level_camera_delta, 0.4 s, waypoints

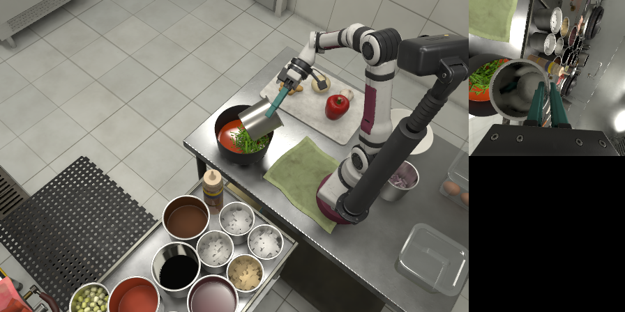R 128 907 674, -54 55 -64, -21 -82 -53, 11. Camera 1156, 2 86 50, 100 -3 0

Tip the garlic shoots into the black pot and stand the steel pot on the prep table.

R532496504515484473489
